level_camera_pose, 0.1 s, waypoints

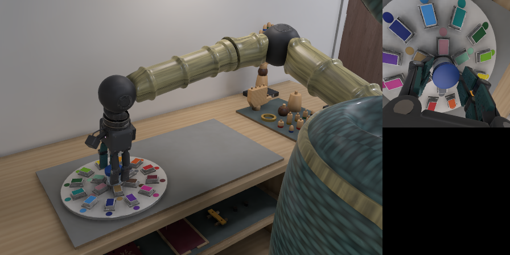R -207 515 795, -15 98 13, -56 -20 81, 59. Camera 578, 0 44 90, 100 0 0
R448629449485598513444480581059

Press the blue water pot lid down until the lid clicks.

R449625449490599508444488582059
